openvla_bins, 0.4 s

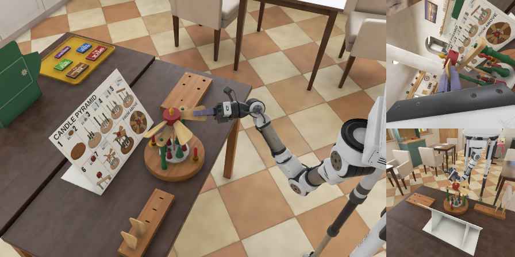R 13 -55 1284, -99 10 -10, -9 13 99, 3. Base. Camera 1146, 0 -68 -73

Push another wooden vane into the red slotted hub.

128 140 116 128 160 163 1 128 128 128
